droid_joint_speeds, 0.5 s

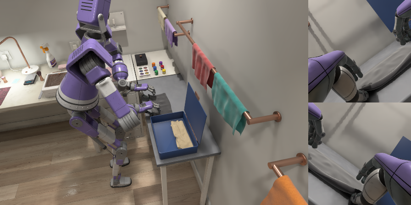R joints 54 38 -111 109 -54 -82 113, 349 -68 751, 56 9 -82, 81 13 57, 34, tips 15 22 125, 21 72 125, 4 71 125, -13 72 121. L joints 44 45 -98 111 -60 -73 112, 347 100 750, 56 -9 -82, -81 13 -57, 34, tips 15 -22 125, 21 -71 125, 4 -71 126, -13 -72 122. Torso joints 459. Base. Camera 232 -1137 1757, 8 75 -65, 99 -16 -6

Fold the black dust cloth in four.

[0.00, 0.02, 0.00, 0.06, 0.00, -0.02, -0.03, 0.62, 0.000, 0.000, 0.000, 0.000, 0.000, 0.000, 0.000, 0.000, 0.000, 0.000, 0.002, 0.001, -0.01, 0.02, 0.00, 0.05, 0.00, -0.02, -0.02, 0.63, 0.000, 0.000, 0.000, 0.000, 0.000, 0.000, 0.000, 0.000, 0.000, 0.000, 0.000, 0.000, 0.000, 0.000, 0.000, 0.000]
